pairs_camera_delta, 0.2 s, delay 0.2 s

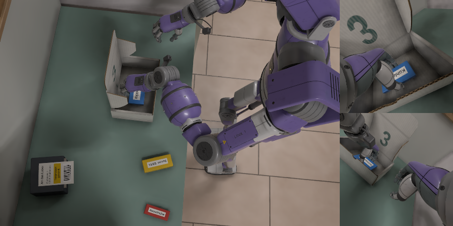R -15 -277 1422, -20 35 92, -97 4 -22, 31, tips 15 24 124, 21 70 125, 4 70 125, -13 70 121. L -124 -92 1447, -5 28 96, 99 11 2, 54, tips 15 -11 124, 21 -80 125, 4 -80 125, -12 -79 121. Base. Camera 1354, 6 -34 -94

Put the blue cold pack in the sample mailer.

R: position x=+0 y=+0 z=+0 grip=+1 index index_x=+0 index_y=-1 index_z=+0 middle middle_x=+0 middle_y=+0 middle_z=+0 ring ring_x=+0 ring_y=+0 ring_z=+1 | L: position x=+0 y=+1 z=-1 grip=+6 thumb thumb_x=+0 thumb_y=+3 thumb_z=+0 index index_x=+0 index_y=-3 index_z=+0 middle middle_x=+0 middle_y=-4 middle_z=+0 ring ring_x=+0 ring_y=-3 ring_z=+0
